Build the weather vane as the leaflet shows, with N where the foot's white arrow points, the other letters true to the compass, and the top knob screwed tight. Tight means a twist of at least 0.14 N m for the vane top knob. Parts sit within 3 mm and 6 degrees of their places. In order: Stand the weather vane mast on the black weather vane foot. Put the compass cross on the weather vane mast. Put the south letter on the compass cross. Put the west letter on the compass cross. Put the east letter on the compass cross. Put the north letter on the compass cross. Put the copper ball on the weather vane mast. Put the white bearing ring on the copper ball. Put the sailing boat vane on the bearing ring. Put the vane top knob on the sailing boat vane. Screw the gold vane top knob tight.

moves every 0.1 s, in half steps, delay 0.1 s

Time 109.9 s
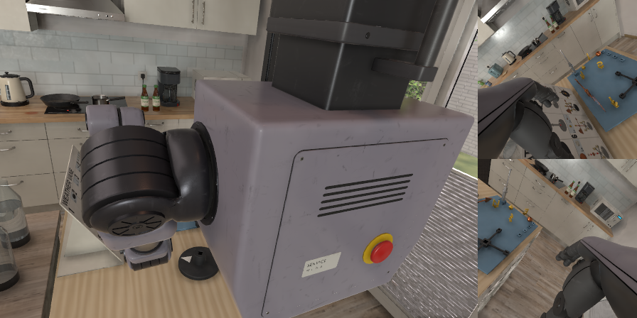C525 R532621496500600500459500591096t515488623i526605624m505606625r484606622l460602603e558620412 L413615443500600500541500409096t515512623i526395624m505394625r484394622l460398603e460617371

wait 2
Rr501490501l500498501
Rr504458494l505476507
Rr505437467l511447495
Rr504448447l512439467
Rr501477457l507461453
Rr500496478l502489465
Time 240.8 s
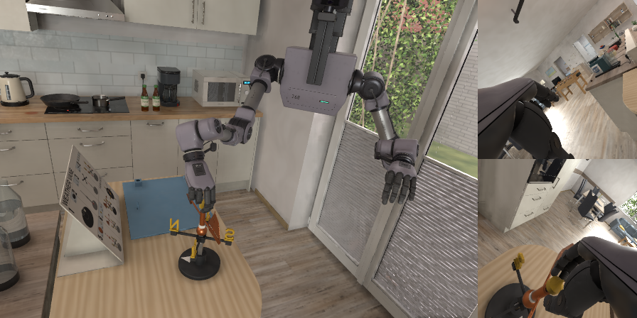C525 R482634439498600500566501425030t515524624i522569625m505570625r489540566l473538560e502595523 L621613438474584452542554573096t515512623i526395624m505394625r484394622l460398603e680621542

R501498501501474499500t500504500i500495500m500495500
R501500501501512499500t500504500m500496500
R500502503501552499500t500505499i500497499m500498499l500500499
R500502500501584499500t501512497i499493498m500496498r500500497l500500497
R501502499500604500500t502516495i499492497m500494497
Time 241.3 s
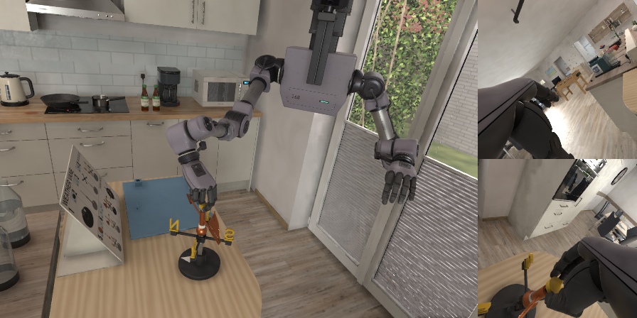C525 R482633439500600501562501421021t515528624i522565625m505564625r489540566l473538559e504600526 L621613438474584452542554573096t515512623i526395624m505394625r484394622l460398603e680621542

R503500500500610500500r500500497
R501500501499612501500t503516495i499490497m500492497r500500497l500500498
R500500500499610501500m500493498l500500498
R501500499499614501500t502515496r500500497l500500498
R501500499501612501500r500501497l500500498
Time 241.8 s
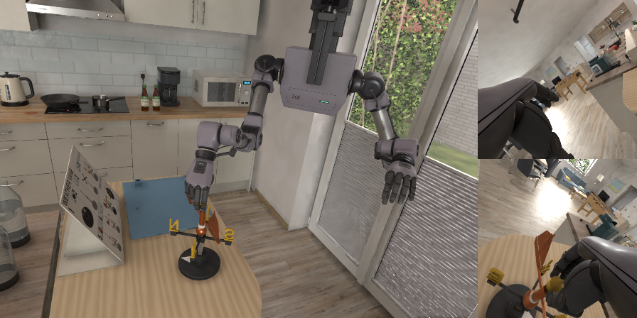C525 R482634439501600500468500405019t515530624i522564625m505563624r489540561l473538555e524610531 L621613438474584452542554573096t515512623i526395624m505394625r484394622l460398603e680621542

R501500499501612501500t502514496i499491498m500494498l500501498
R500500497501610501500t503513496i499492498m500495498r500501497l500501498
R500500497501612501500t503511497i499493498r500501498l500501498
R501500499503612503500t502509498i500494499m500496499
R501500499503592503500t501505499i500497499m500498499
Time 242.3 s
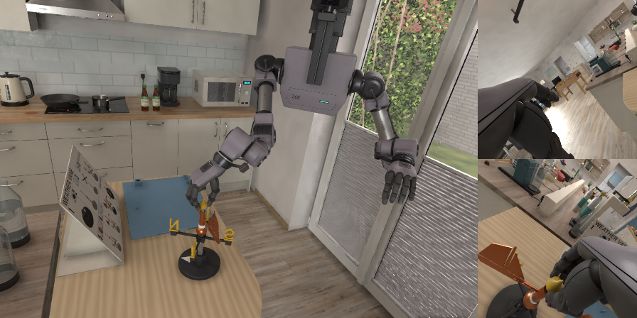C525 R482634439501600500403501477019t515529624i522564625m505563624r488542557l473539552e530598520 L621613438474584452542554573096t515512623i526395624m505394625r484394622l460398603e680621542

R500498500501566501500t499500500i500499500m500501500r500499501l500500501
R499500501501526501500i500501500
R500500500501490501500t500500499m500501500
R501500501500450500500t501500500i500501500m500501500
R501500501500414500500t501499500i500502500m500502500
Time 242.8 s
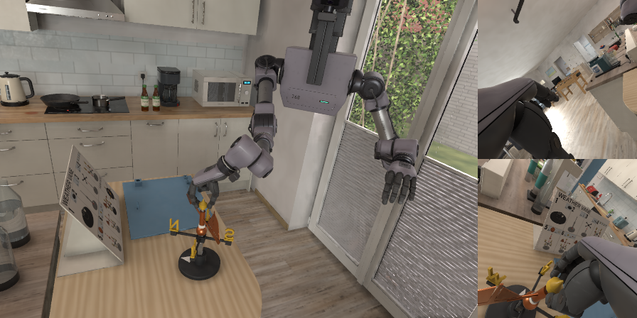C525 R482634439500600500400500506022t514528624i522565626m505565625r488541557l473539553e530595517 L621613438474584452542554573096t515512623i526395624m505394625r484394622l460398603e680621542

R500502503500394500500t500497500i500503500m500504500
R499500501500390500500m500503500
R497498500500388500500i500502500r500500502l500499501
R499500499497388500500r500499505l500499504
R500500500499388499500m500501500r500499506l500499505
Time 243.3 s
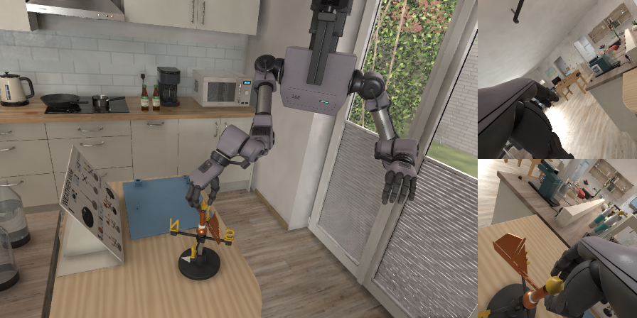C525 R482634439500600501437501422029t515525624i522569626m505568625r488541558l473538554e527610529 L621613438474584452542554573096t515512623i526395624m505394625r484394622l460398603e680621542

R500500500499388499500r500499506
R499498499499390499500l500500503
R500498500500390497500
R500498500500386497500r500500501
R499498499500388497500t500499501i500498500
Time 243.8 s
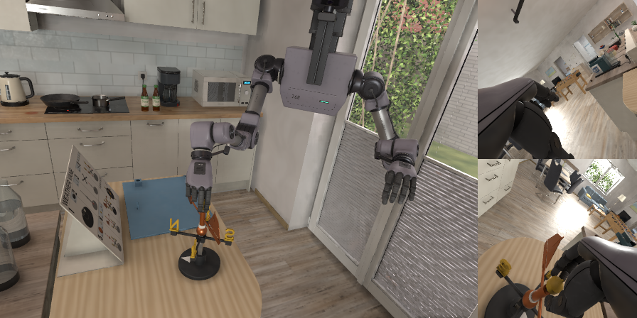C525 R482634439499600500532501405029t515525624i522569626m505569625r489540565l473538559e507604528 L621613438474584452542554573096t515512623i526395624m505394625r484394622l460398603e680621542

R500498500500408497500t500502501i500495500m500497501
R500496500500438497500t501504500m500496500
R501498501500474497500t501506500m500496501
R499500501501512499500t501504499i500497499m500499499
R501502501501550499500t501510497i499493498m500497498r500501498l500500498
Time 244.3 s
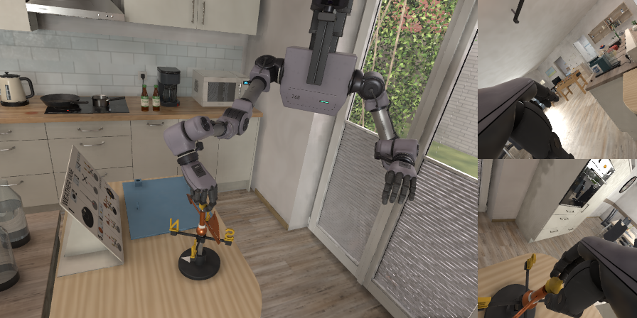C525 R482633439500600500578500437023t515528625i522565626m505565626r489540566l473538559e501592522 L621613438474584452542554573096t515512623i526395624m505394625r484394622l460398603e680621542

R501502501501584499500t501512497i499492498m500496498r500500497
R501502501500604500500m500496499l500500497
R500500500500610500500t502513496i499491497m500494498r500500497
R501500499500610500500t502514496r500500497l500500498
R500500500500612503500i499490497m500493498l500500498
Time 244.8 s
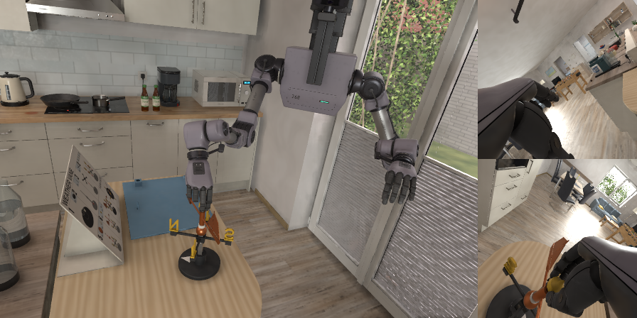C525 R482634439501600500508500400019t514530624i522563625m505564624r489540562l473538556e516609531 L621613438474584452542554573096t515512623i526395624m505394625r484394622l460398603e680621542

R500500500500612503500t502513497i499491498m500494499r500500497l500500498
R501500499501610501500
R500500497501610501500t502512497i499492498m500495498r500501497l500501498
R501500499503610503500t502510497i499494498m500496498l500501498
R501500499503610503500t502507498i500495498m500498499l500501498
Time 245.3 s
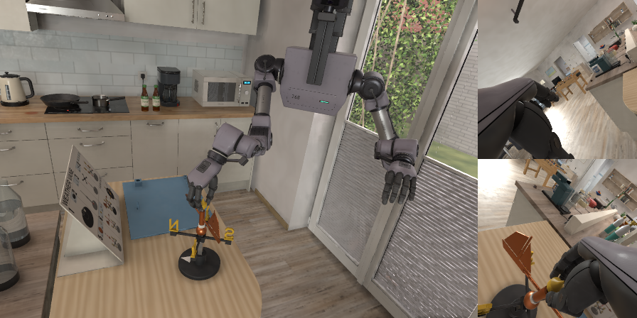C525 R482634439501600500419501441019t514530624i522563626m505564625r488541558l473538553e531606526 L621613438474584452542554573096t515512623i526395624m505394625r484394622l460398603e680621542

R501500499501612501500t502505499i500496499r500501499l500501499
R501500499501592501500t501503500i500498500m500499500r500501500
R500500500501564501500t500501500i500500501m500500501r500500501l500500501
R499500501501536501500t499500500i500501500m500501500r500499501l500499501
R500500503501514501500
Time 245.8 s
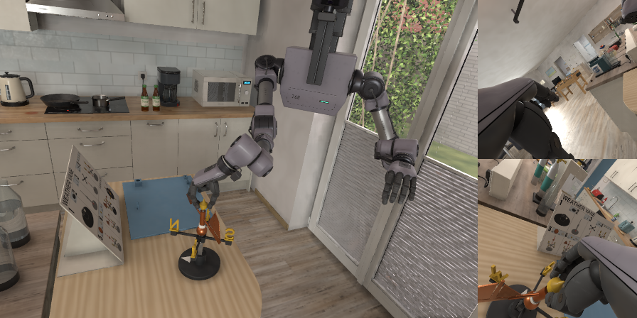C525 R483634439500600499401501512021t514528625i522564626m505565625r488542557l472539552e529591515 L621613438474584452542554573096t515512623i526395624m505394625r484394622l460398603e680621542

Rt500500499i500501499m500501499
Rt500499500i500502500m500502500
Rt501496500i500504500m500504500
R499500499500496500500m500503500
R499500499500482500500i500504500m500501500r500500502l500500502
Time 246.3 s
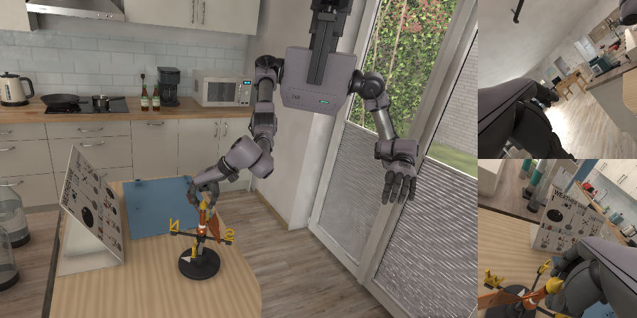C525 R482634439500600500402500518029t515525624i522568626m505569625r488541558l473539553e529589514 L621613438474584452542554573096t515512623i526395624m505394625r484394622l460398603e680621542

R500500500501460499500i500502500r500499505l500499504
R501502501501428499500m500500501r500499506l500499505
R501502501500402500500r500500505l500499504
R500500503499392501500t500501500m500501500r500500503
R499500501497388500500i500499500r500500502l500500502
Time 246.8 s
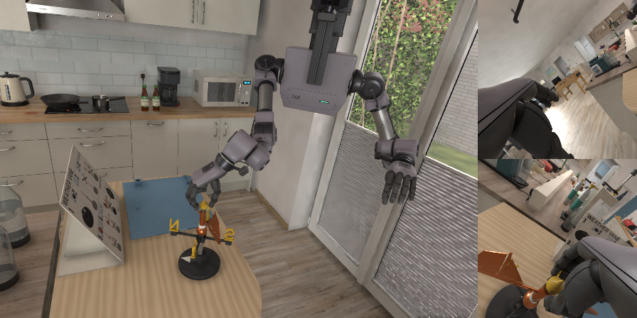C525 R483634439500600501408501460031t515524624i523570626m505569626r489540564l473537558e531601522 L621613438474584452542554573096t515512623i526395624m505394625r484394622l460398603e680621542

R499500499499390499500
R497500500500390500500r500500501
R500498500499390499500
R500498500499390499500
R499498499499390499500
